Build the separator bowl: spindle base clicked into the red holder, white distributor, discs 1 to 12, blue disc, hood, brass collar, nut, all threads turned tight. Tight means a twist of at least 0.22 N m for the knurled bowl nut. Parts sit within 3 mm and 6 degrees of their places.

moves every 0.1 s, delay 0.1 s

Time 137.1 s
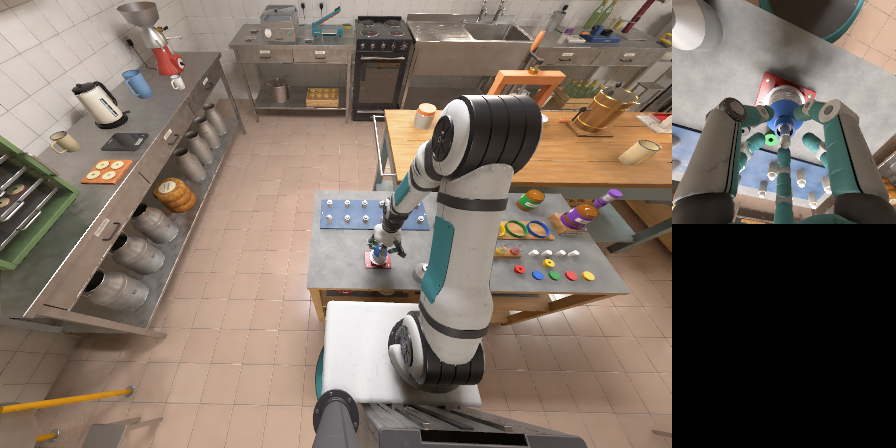C556 R547700357500600500416500555050t500467646i531490646m519527647r480527647l469490647e547546315

R531478487
R544495483
R549507481
R549512480
R549515480
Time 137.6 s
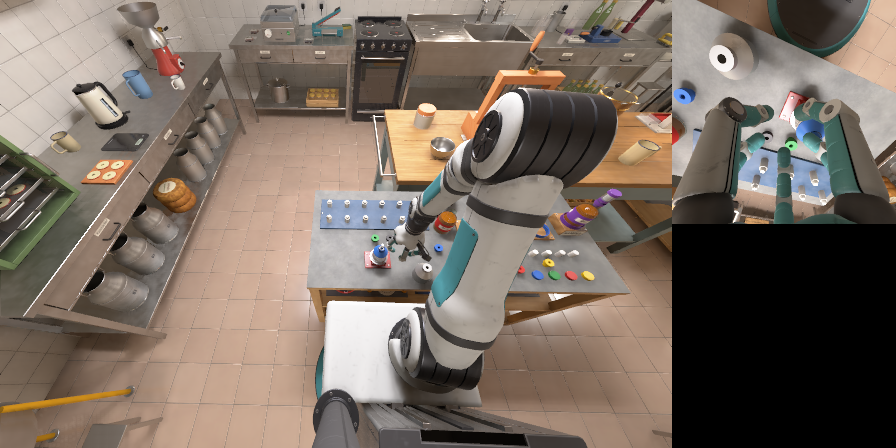C556 R566695350499600500416500555051t500467646i531490646m520527647r480527647l468489647e555541305

R548516481
R546516481
R542516483
R529516488
R515514493
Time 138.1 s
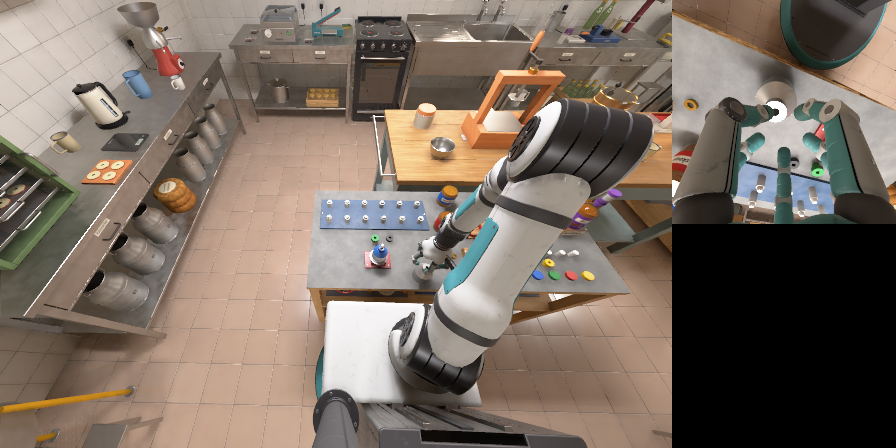C556 R589704341499600500416499555051t500467646i531490646m520527647r480527647l468489647e571546308

R505508497
hold
hold
hold
hold
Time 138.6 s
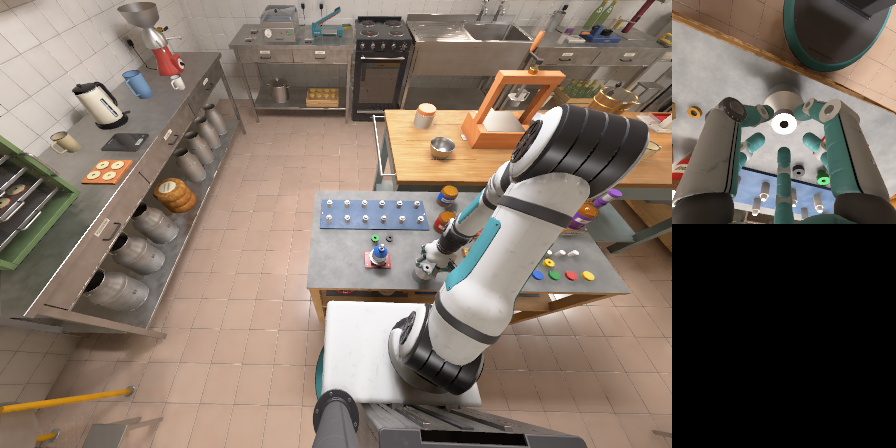C556 R591707340500600500416500555051t500467646i531490646m520527647r480527647l468489647e574548310

hold
R499500499
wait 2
R500499499
hold
R500500499
R500506499
R501512500
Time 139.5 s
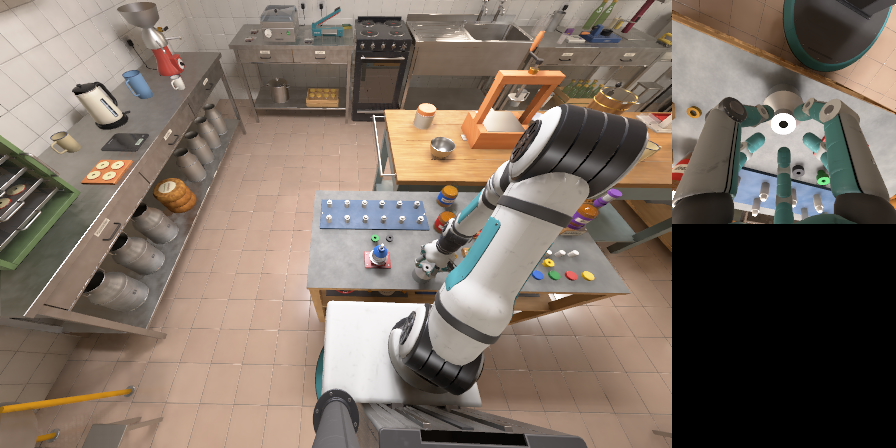C556 R591707340500600500416500555051t500467646i531490646m520527647r480527647l468489647e574548310

R501516500
R501515500
R500509498
hold
hold
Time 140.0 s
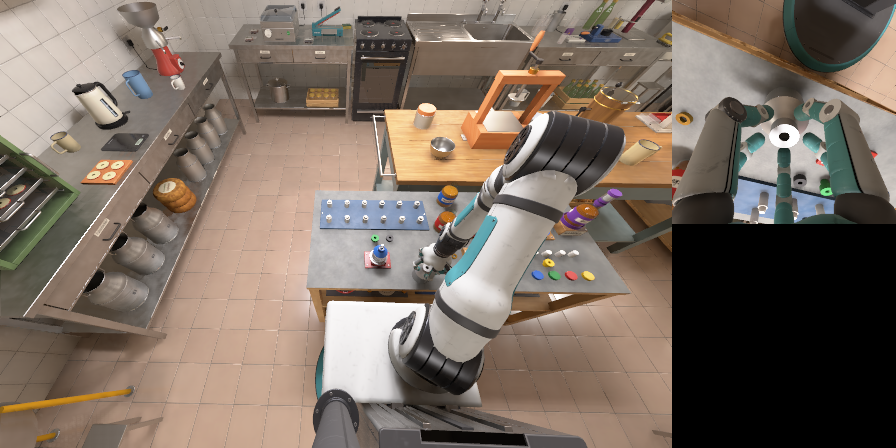C556 R591714340500600500416500555051t500467646i531490646m520527647r480527647l468489647e577554315

hold
Rt500501500i499501500m498498500r501498500l501501500
Rt500505500i496502500m496495500r503495500l505502500
Rt500508500i492503500m495493500r505493500l508503500
Rt500510500i490503500r506491500l510503500
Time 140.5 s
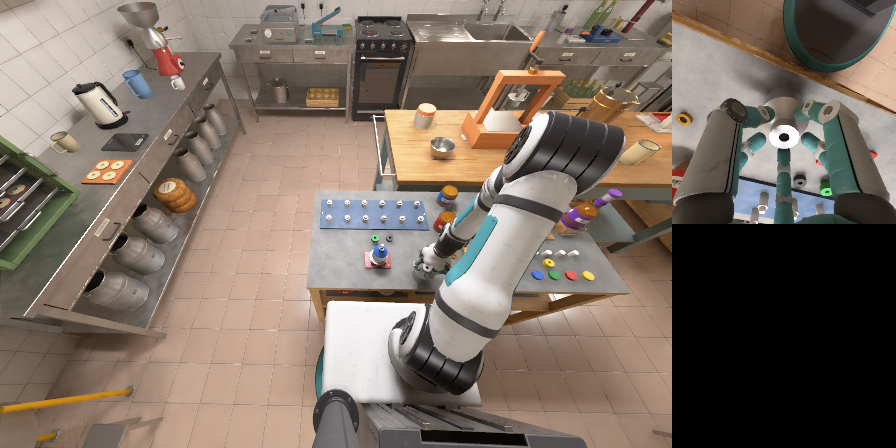C556 R591714340500600500416500555044t500470646i529491646m517524647r482524647l471491647e577553315

Rt500505500i495501500m496495500r504495500l505502500
Rt500505500i495501500m497495500r503496500l505502500
Rt500503498i495502498m497495497r504495497l505501498
Rt500509495i487504493m492489492r509489492l512504493
Rt500514492i481507488m488483488r513483487l519506488
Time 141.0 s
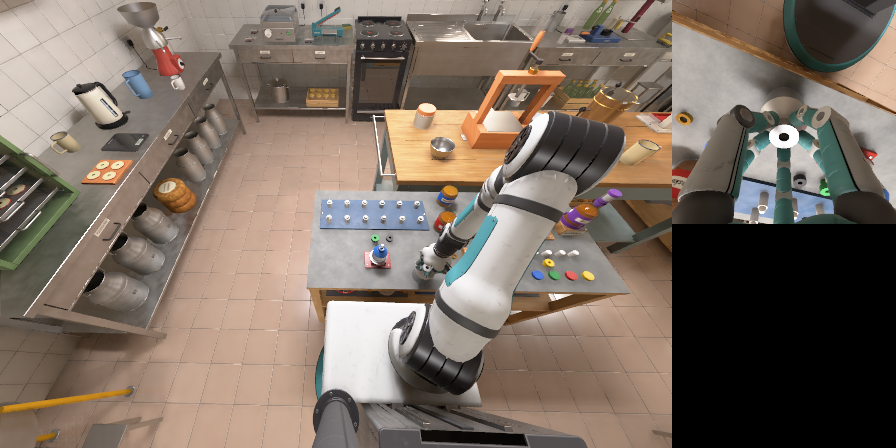C556 R591714340500600500416500555031t500477647i522493647m514519647r486519647l478493647e577553315

Ri480507488r512483488
R500498499t500514493i481507489
R500492499
R500483499r512484489
R500468499
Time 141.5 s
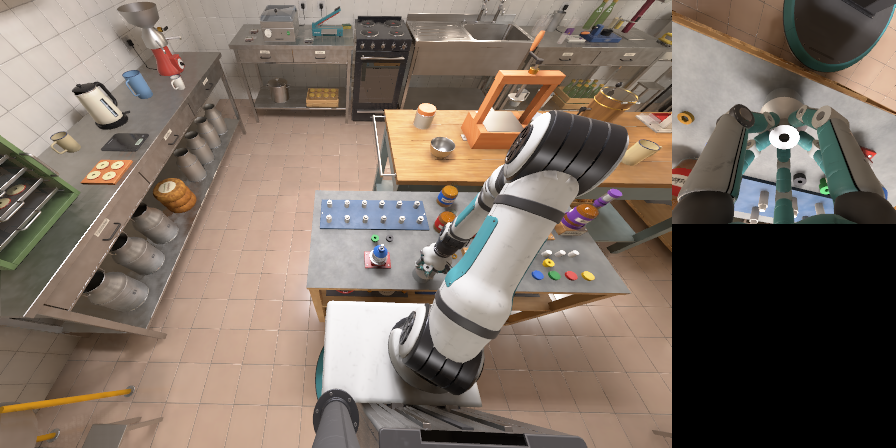C556 R591712340500600500416500555029t500478646i522493646m513519646r487518646l479493645e577553314

R498457500
R490453504
R479456507
R469462512
R462468514
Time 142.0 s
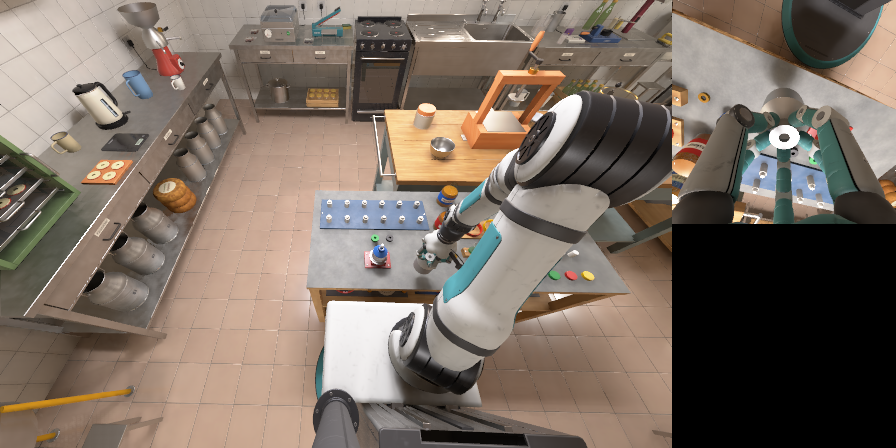C556 R585690342500600500416500555029t500478646i522493646m513519646r487518646l479493645e566539300

R459471515
R459472515
R458475516
R456479517
R455486518
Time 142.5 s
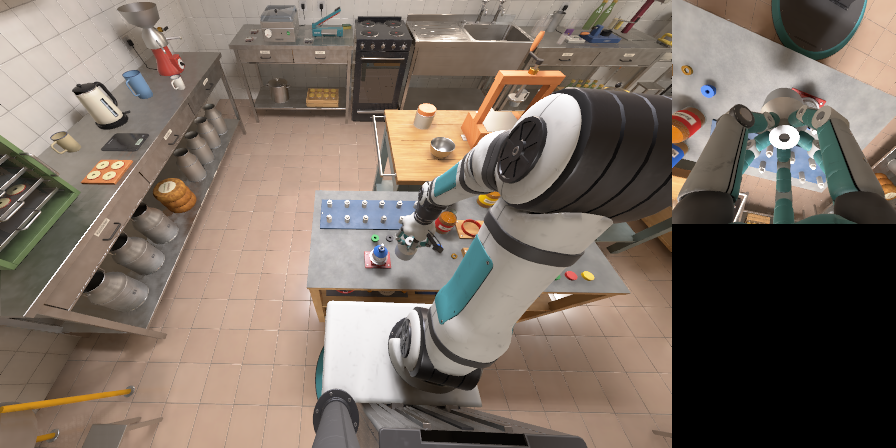C556 R564676351501600500416501555029t500478646i522493646m513519646r487518646l479493645e553533290

R457493517
R468498513
R480500508
R491500503
Ri481508489m489483489r512484490l517505491
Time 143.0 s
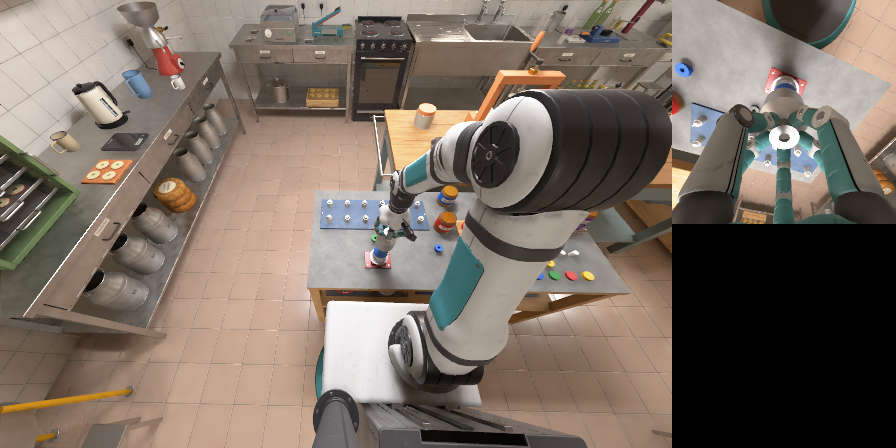C556 R546674357501600500416501555029t500478646i522493646m513519646r487518646l479493645e547534291

hold
hold
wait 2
R502499499
hold
hold
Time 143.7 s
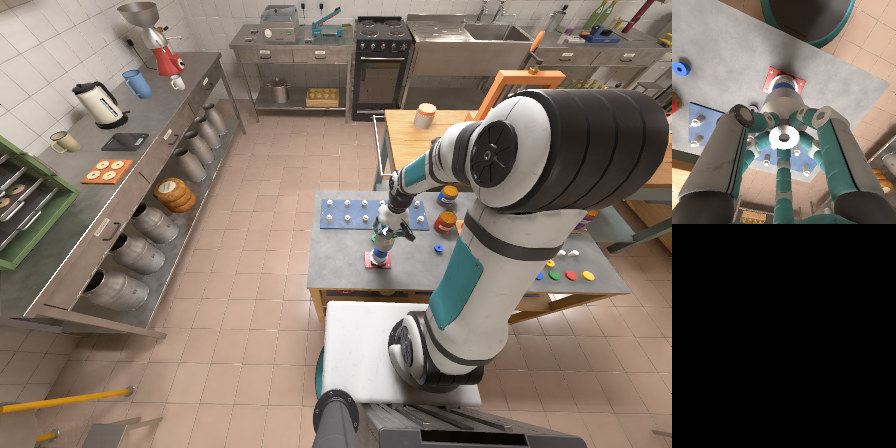C556 R546674357500600500416500555029t500478646i522493646m513519646r487518646l479493646e547534291

hold
R501507499
R501518499
R501530499
R501537499
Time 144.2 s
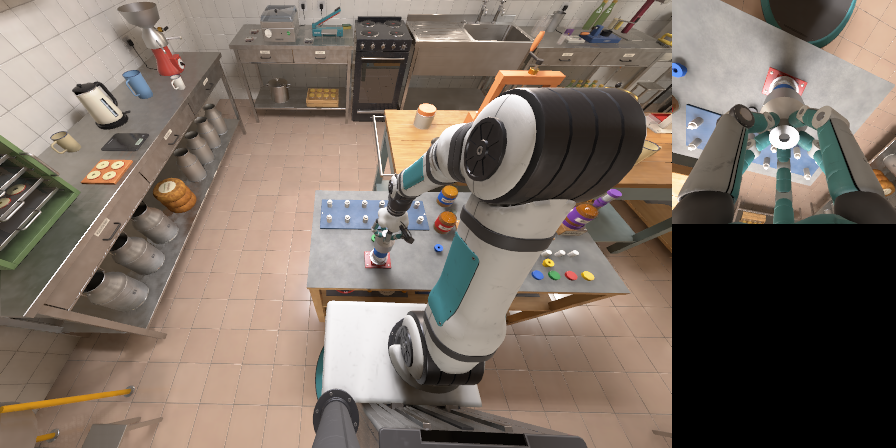C556 R546679358500600500416500555029t500478646i522493646m513519646r487518646l479493646e547535295

R501538499
R501534499
R501529498
R501525498i480507488m490482489
R501519499
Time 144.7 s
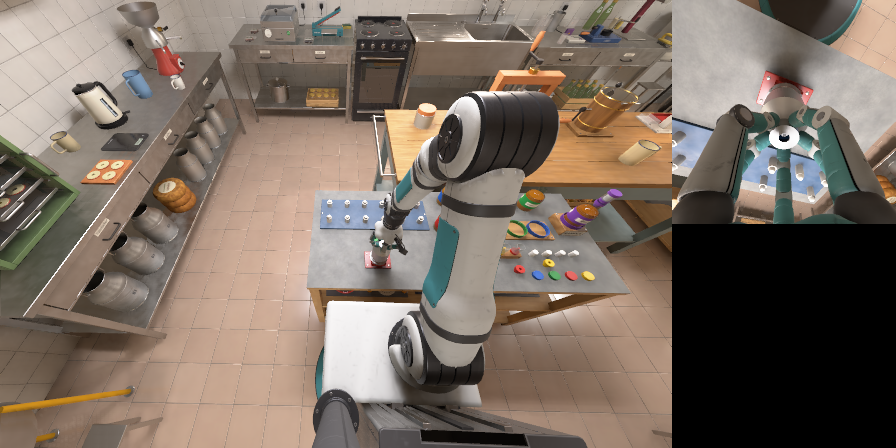C556 R546698357500600500416500555029t500478646i522493646m513518646r487518646l479493646e547543310

R501514499t500510495i485506492m492486493r509488493l513504494
R501508499t500504498i495502498m497495498r503496498l504501498
Rt500499500i501500500m500501500r500500499l500500499
Rr500500499l500500499
Rt500499500i501500500m500500499r500500499l500500499
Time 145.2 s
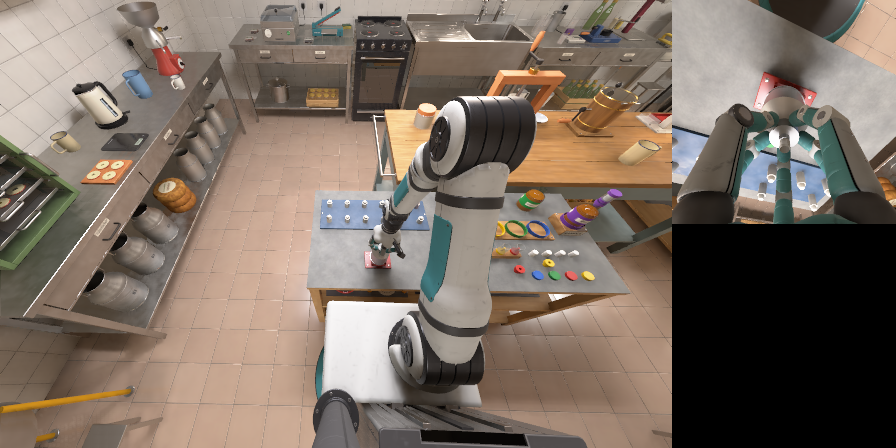C556 R546703357500600500416500555032t500476646i523492646m514520647r486519646l477493646e547548316

Rm501500500r500501500l499500500
Rt500497500i503499500m502502500r499502500l498499500
Rt500493500i507498500m505506500r495506500l493498500
Rt500493500l493498501
Rm503504500r497504500
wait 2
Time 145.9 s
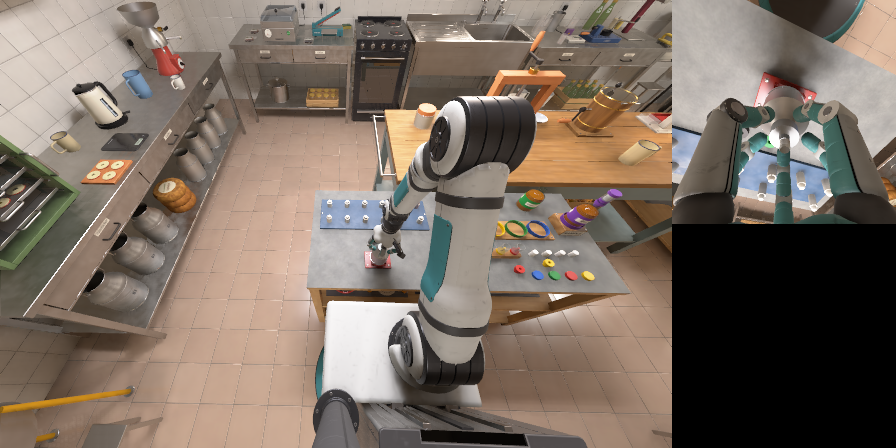C556 R546703357500600500416500555047t500468646i530490646m519526646r481525646l470490646e547548316

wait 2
R500490499
R500481499
R501476499
R501478499
R501486499
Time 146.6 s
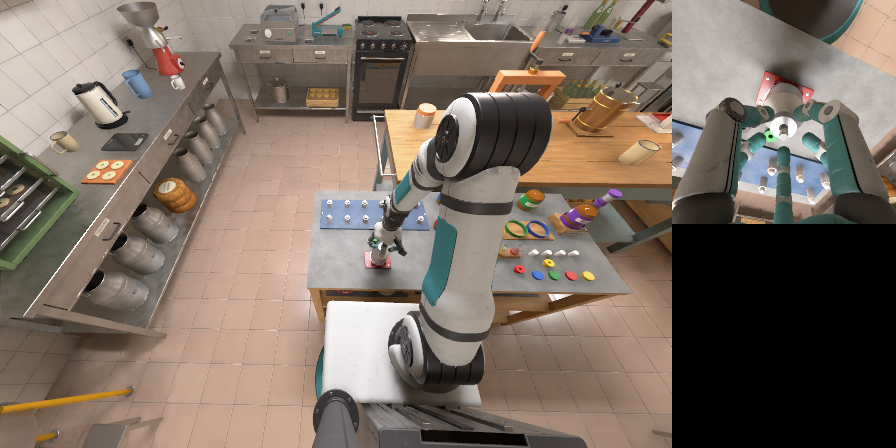C556 R546697357500600500416500555048t500468646i531490646m519526647r481526646l470490647e547544311

hold
R501499499
hold
Rt500499500i501500500r500501500l499500500
Rt500491503i512496503m505507503r495507503l488496503
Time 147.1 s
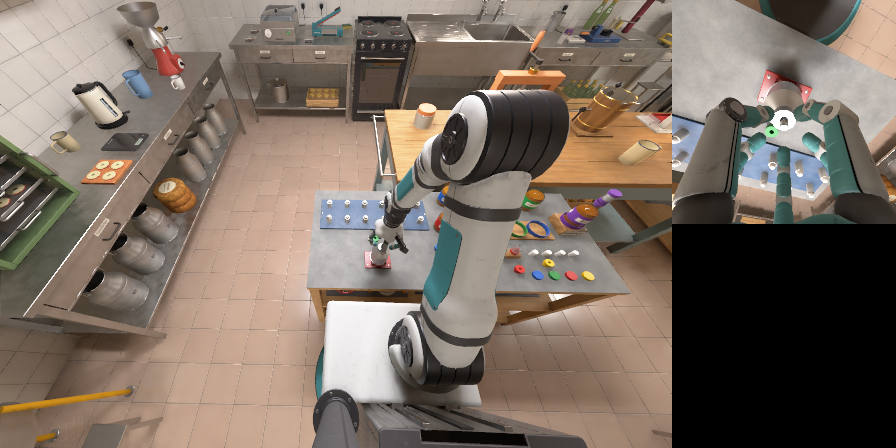C556 R546694357500600500416500555048t500468646i531490646m519526647r481526646l470490647e547542308

Rt500474506i538488505m516522505r484522505l462488504
Rt500456503i561480495m524534503r474536503l438480495
Rt500458498i565479481m527538497r474535498l435479481
Rt500468495i544485479m519527495r481526495l455485479
Rt500484496
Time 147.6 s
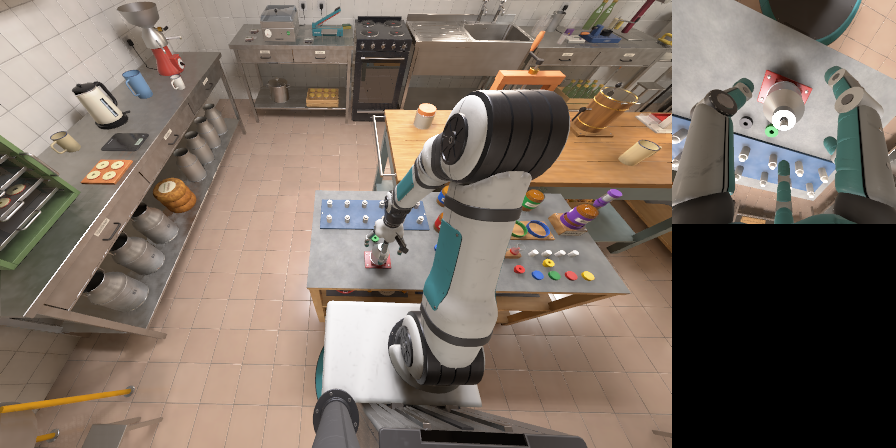C556 R546694357500600500416500555131t500425651i589471645m542559651r457559651l411471645e547542308

Ri510497492m504505498l491497492
hold
R501499499t500503499m500499499r500500499
R503497499t500506500m497496500r503497500
R507495499t500509500m495493500r505494500
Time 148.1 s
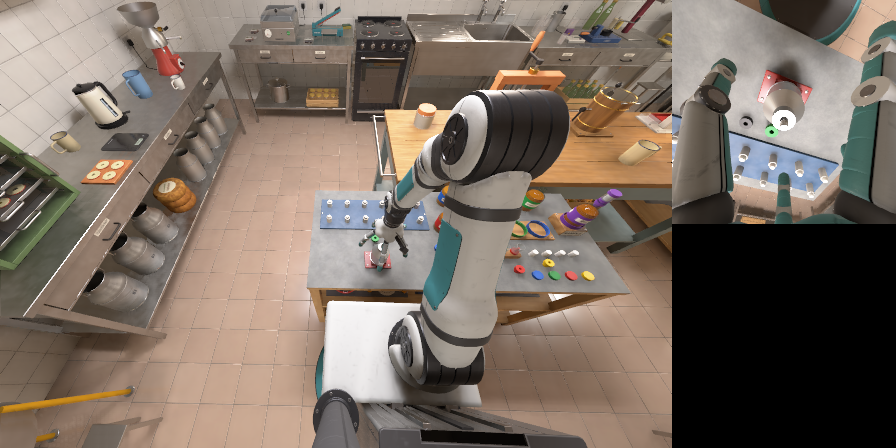C556 R546694357500600500416500555158t500410647i613463629m552572647r447572647l391465633e547542308

R516496500t500510500m494492500r506492500
R525498501t500510500m494492500r506492500
R533500501t500507500m494492500r506492500
R537501501t500505500m494492500r506492500
R539501501t500505500m494492500r506491500
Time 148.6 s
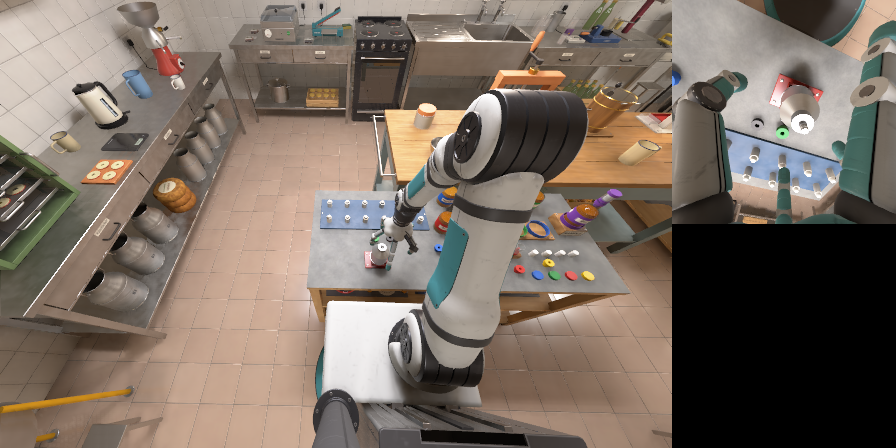C556 R556693358500600500416500555133t500425647i613464629m544560647r456561647l391465633e551542308

R539501500t500506500m494492500r506491500
R539501500t500507500m494491500r506491500
R539502501t500508500m494491500r506491500
R538502501t500508500m494491500r507491500
R538502501t500508500m493491500r507491500
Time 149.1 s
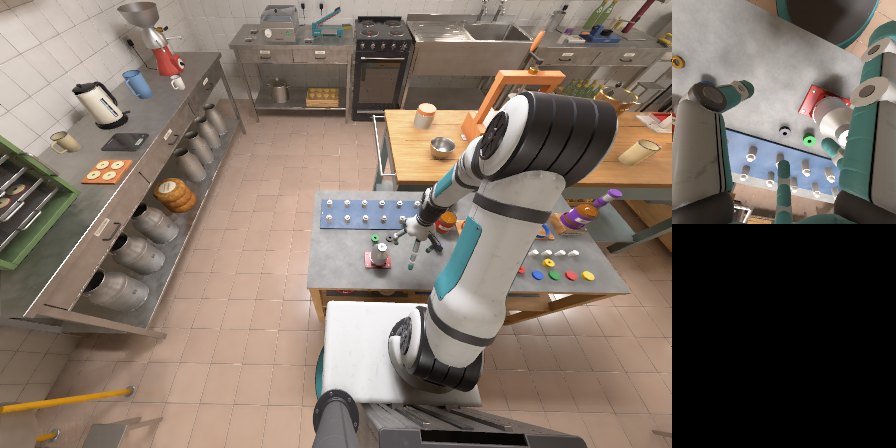C556 R576694359500600500416500555105t500435647i613464629m534547647r466547647l392465633e561544309

R538501501t500508499m493491499r507491499
R539501501t500508500m493491496r507491495
R538502501t500509500m493491492r507491491
R538502501500499500500t500510500m493491489r506491489
R538502501t500510497m494491490r506492491
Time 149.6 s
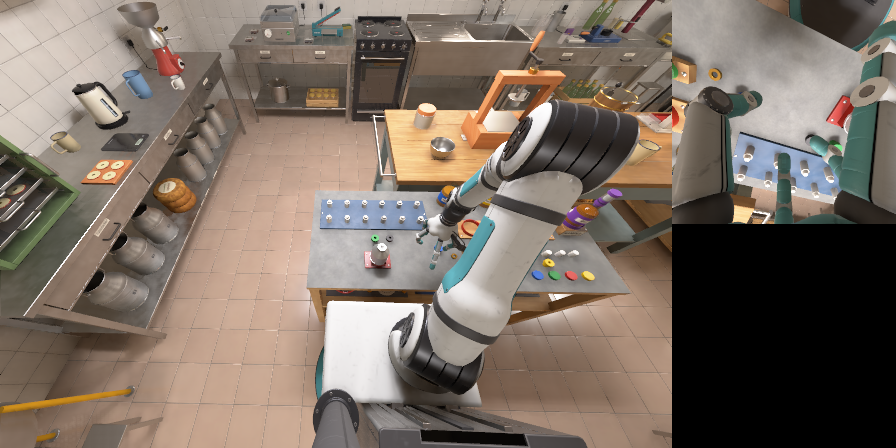C556 R596695360500600500416500555072t500448647i613464629m524533643r477532642l392465633e571547310

R538501501t500510492m498497494r502496494
R538501501t500511489m498497497r502497497
R538501501t500510490m498497499r502498499
R538502501t500508495m500500499r501499500
R537503501t500501501i499500501m499498498r502497498l497499497
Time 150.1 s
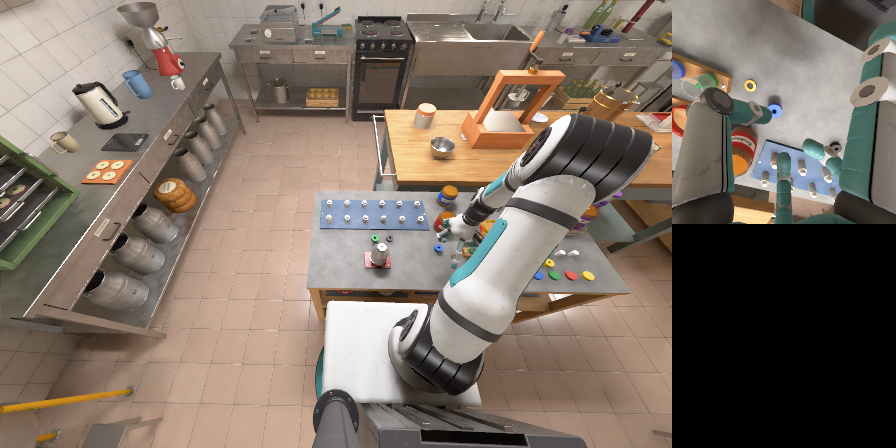C556 R617696361499600500416499554047t500466636i613464629m518524633r482524632l392465633e582553311

R535506501t500497502i499500500m499499500r501499500l496499496
R531511501t500500498
R521519500t500501498m500500501
R510526500501500499500t500505496i501500499m498497498r502497498l497499497
R503529500t500501499i504499496m500499500r499500500l496498496
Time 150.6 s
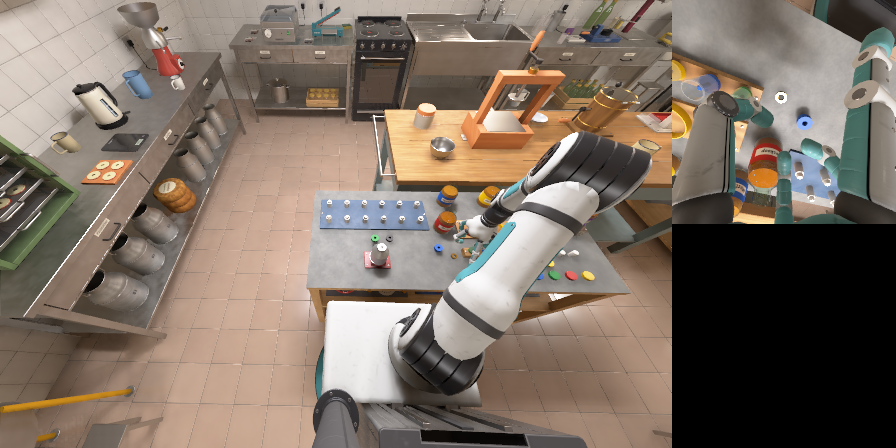C556 R633702362499600500416499554043t500468634i609465633m517523633r484523632l392465633e591561313

R500530499r500500501
R499530499t500502499i503499497m498498499r501498499l497499497
R499530499t500506496i499500500m496495497r504495497l501500501
R499528499t500508495i496501503m495494496r505494496l504502503
R499525499t500499502i505498495m502503502r498503502l496499496
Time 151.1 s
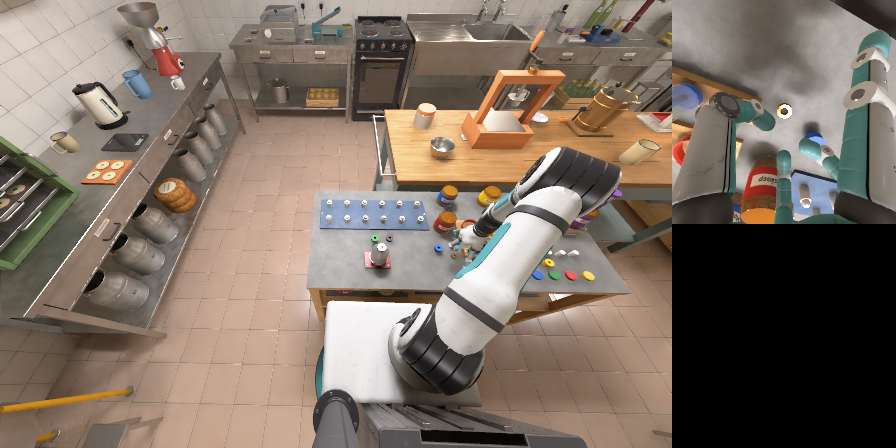C556 R634718362500600500416500554035t500472631i607465634m515520631r485520631l392465633e597572318

R499518499i510497491
R499511499t500496503l494498495
R499505499
Ri503499497m501501500
Ri502499498
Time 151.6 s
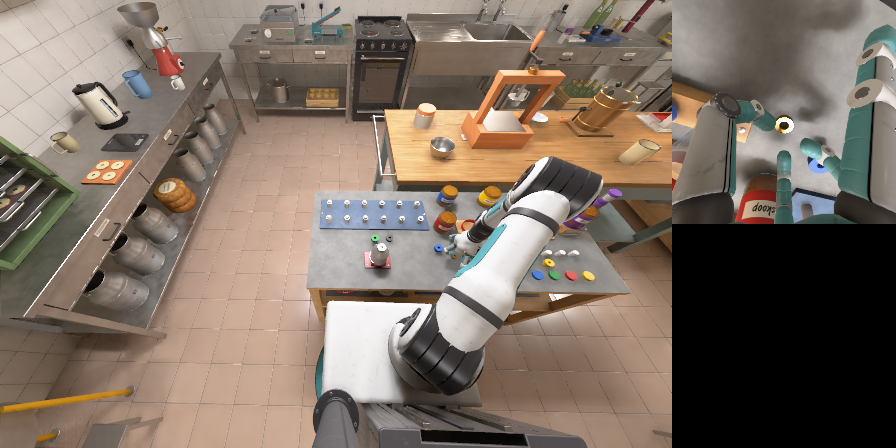C556 R634728362500600500416500554040t500472632i612464630m516523633r484523633l387463629e599578321

hold
hold
Ri500500499
R499498500
R498498500i501500499
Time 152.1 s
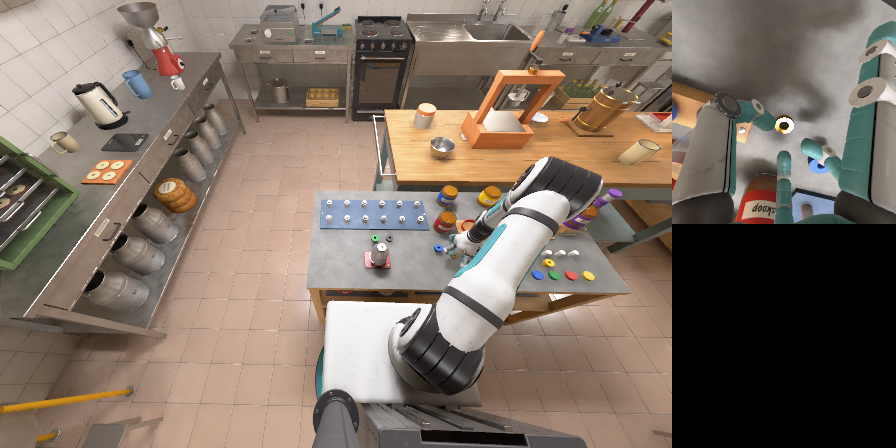C556 R634727362500600500416500554041t500471632i612464630m517523633r483523633l387463629e599578321

Ri502499498
hold
Ri503499497
hold
R500501499
R500506499
R500512499
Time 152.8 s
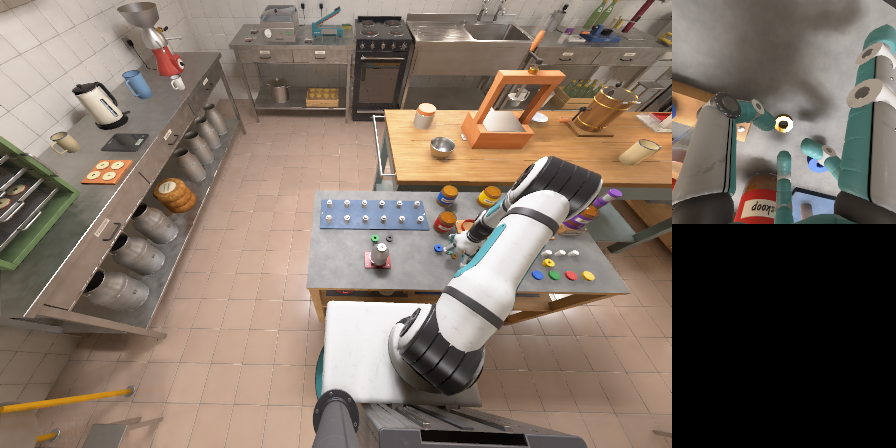C556 R634728362500600500416500554041t500471632i611464631m517523633r483523633l387463629e599578321

R499517499
R499516499
R500512499
R500507499
hold
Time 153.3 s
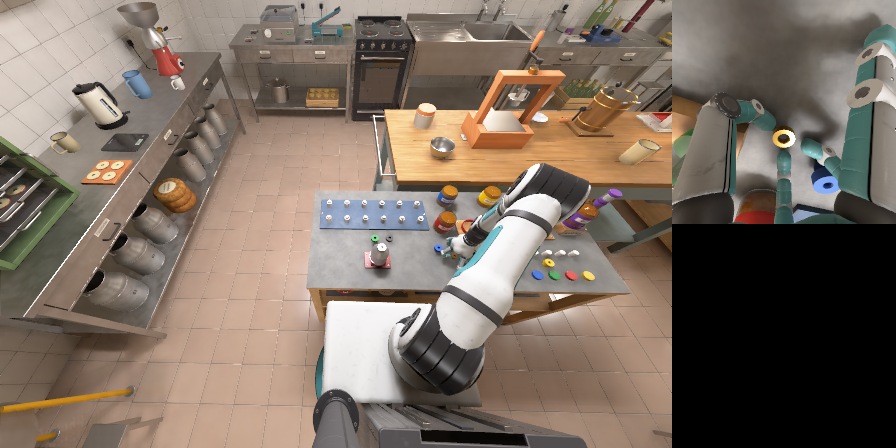C556 R634735362500600500416500554041t500471632i611464631m517523633r483523633l387463629e600584323

hold
Rt500503500m498498500r502497500
Rt500507500m496495500r504494500
Rt500510500m494492500r505492500
Rt500502500i502499498m499498500r501499500
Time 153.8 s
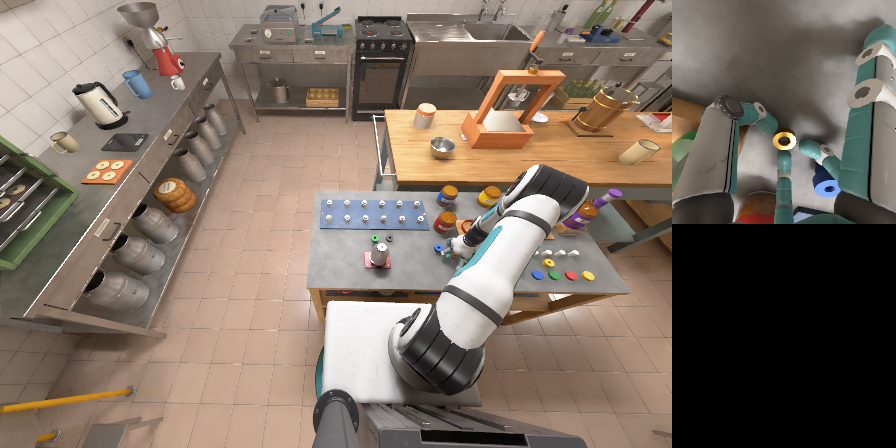C556 R634736362500600500416500554032t500477632i611464631m514520632r486519632l387463629e601585323

Rt500501499i500500499m499498499r501498499l501500501
Rt500502499i497501503m499498499r502498499l505502504
Ri494502505l507502506
Ri494502505l506502505
Ri494502505m499499499r501498499l506502505
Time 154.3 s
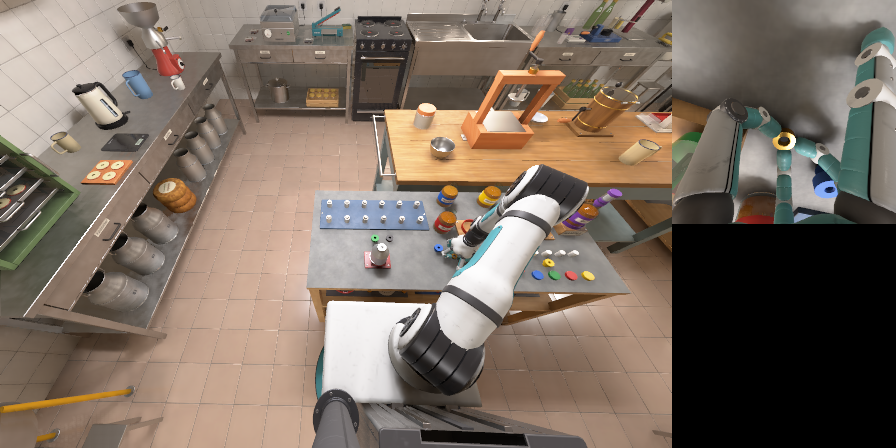C556 R634736362500600500416500554023t500481631i609465633m512516631r489516631l391465632e601585323

Ri494502505m498498499l506502505
Rt500502499l506502505
R499497499i494502505l506502505
R498490499
R497479499
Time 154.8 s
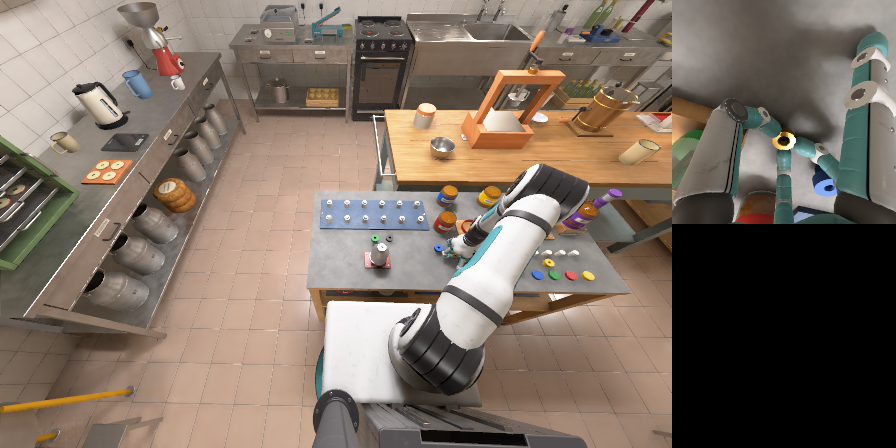C556 R634735362500600500416500554022t500481631i606466636m511516631r489515631l394466636e600584323

R494466499500499500500
R483462498500494500500
R468467497500487500500
R457474497500482500500
R452477498500480500500
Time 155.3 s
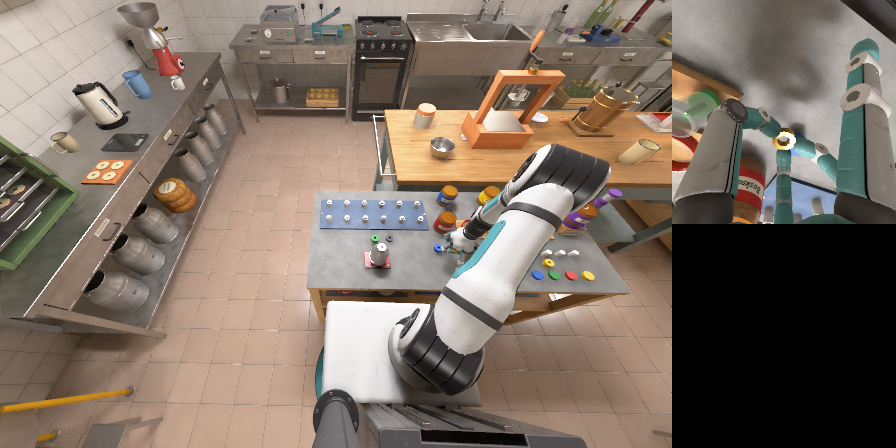C556 R625719362500600500410500543022t500481631i603467638m511516631r489515631l398467638e593571320

R450478497500480501500
R450478497500480501500
R450478496500481500500
R450478496500481500500
R450479497500480501500
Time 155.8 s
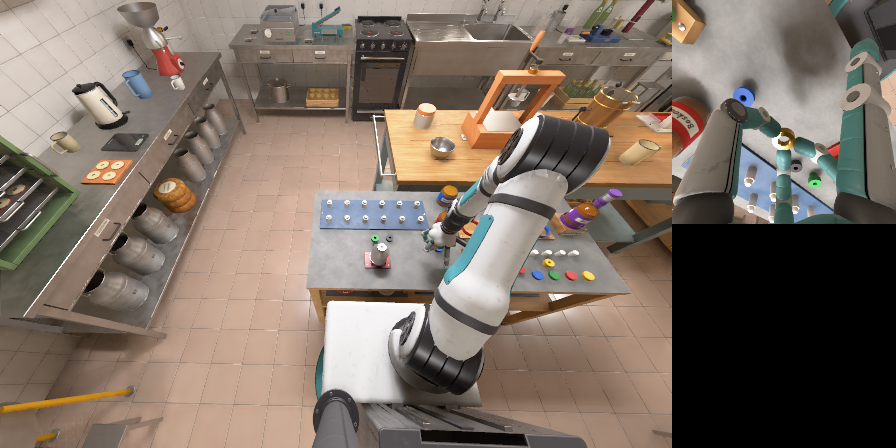C556 R598708360501600501400501508022t500481631i603467638m511516631r489515631l398467638e578556318

R451479497499480501500
R451479496499481501500
R451479496500481500500
R451480496500480501500
R450483497500480501500
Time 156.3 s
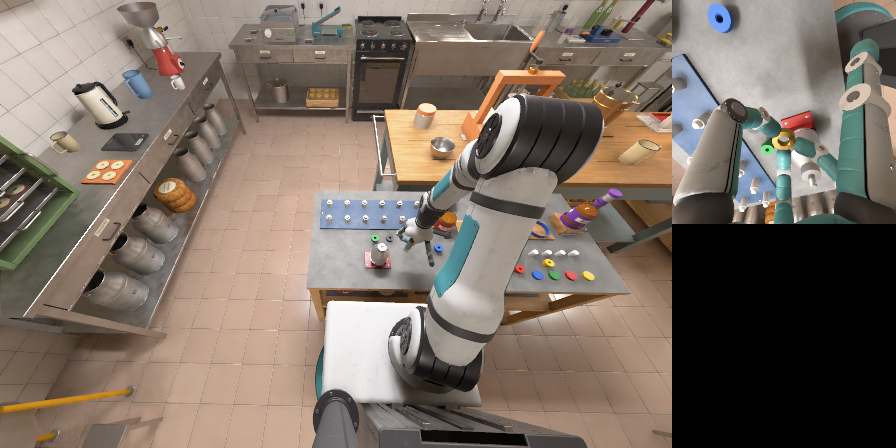C556 R572697359501600500404501472022t500481631i603467638m511516631r489515631l398467638e561546312

R451489497500481501500
R452494497500482501500
R461498497500485501500
R473499498500490501500
R486499499500495501500
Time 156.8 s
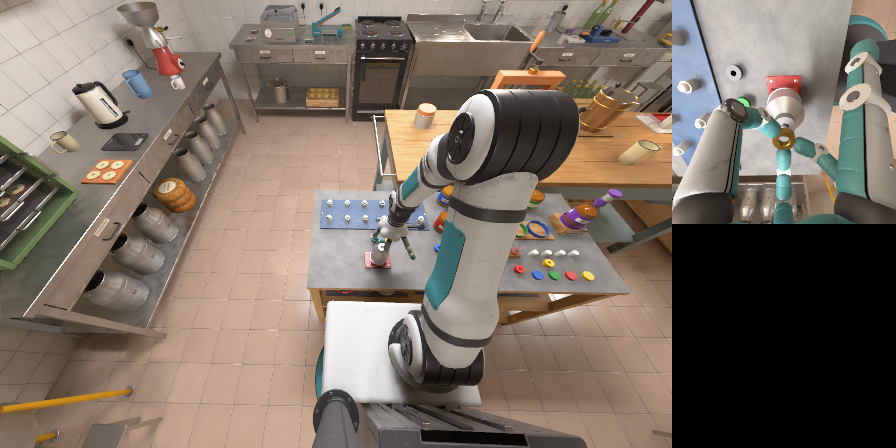C556 R549693358500600500418500443022t500481631i603467638m511516631r489515631l398467638e549541307

R495499499m499499500
hold
Rr501498500
Rm499498499
hold
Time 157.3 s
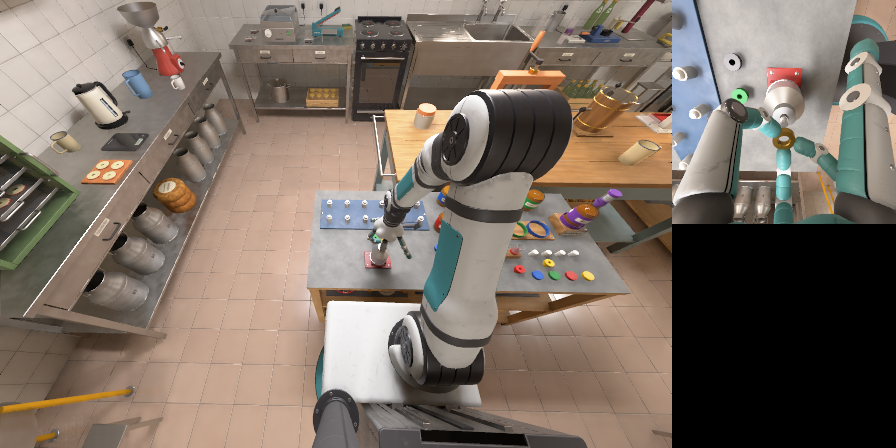C556 R546693358500600500419500441022t500481631i603467638m511516632r489515632l398467638e547541307

R502499499t500503499r502498499
R503500499
hold
hold
hold
R501504499
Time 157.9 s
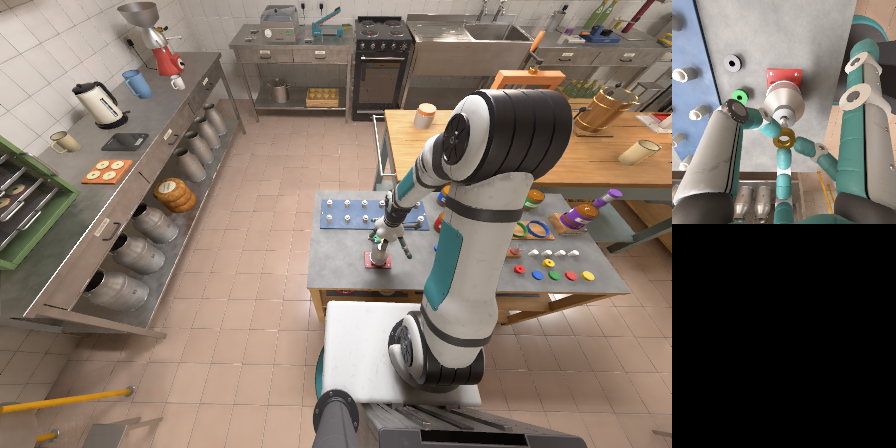C556 R546693358500600500419500441022t500481632i603467638m512516632r489515632l398467638e547542308

R501508499
R500511499
R500511499
R501511499
R501511498
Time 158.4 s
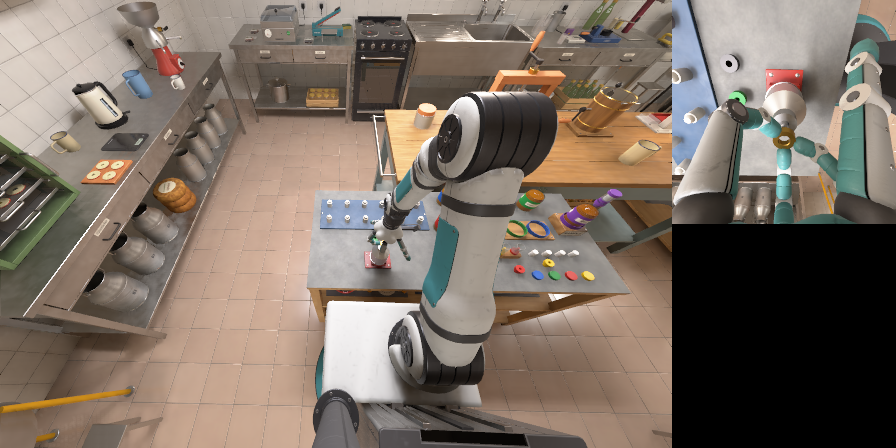C556 R546697358500600500419500441022t500481632i603467638m512516632r489515632l398467638e547544311

R501510499
R501509499t500502499
R501505499t500501500m500499500r500499500
Rt500499500m500501500r500501500
Rm500501500
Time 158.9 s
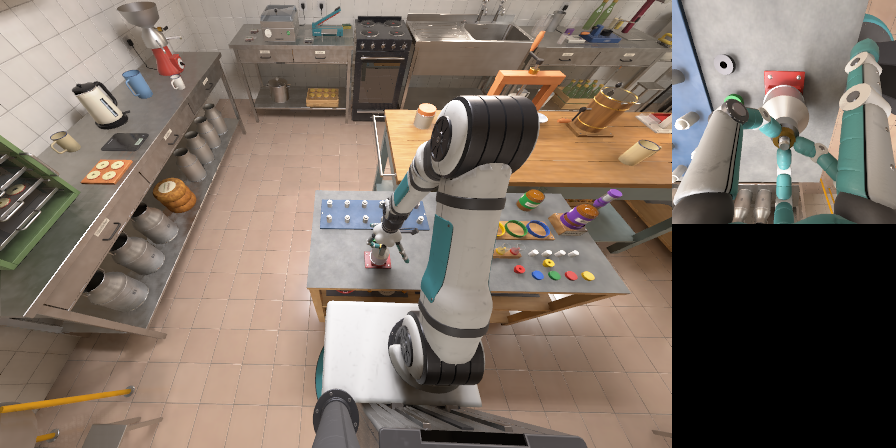C556 R546703358500600500419500441022t500481632i603467638m512516632r489515633l398467638e547547315

Rm501501500r499501500
Rt500499500m501501500r499501500
Rt500497500m502503500r498503500
Rt500493500i503499497m504505500r496505500l497499497
Ri506498495r496505500l494498495
